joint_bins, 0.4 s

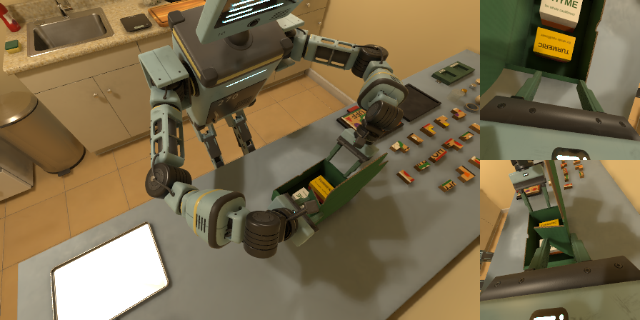R joints 100 30 -51 67 113 -80 -58, 632 -114 1031, 1 84 -54, 100 -1 0, 40. L joints 115 38 -85 90 105 -73 -40, 557 118 946, 0 -44 -90, -100 0 0, 69. Torso joints 395. Base. Camera 718 -391 1584, -48 31 -82, 56 83 -2

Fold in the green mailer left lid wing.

128 150 119 166 110 117 150 147 132 143 142 125 147 117 110 162 129 128 128 128
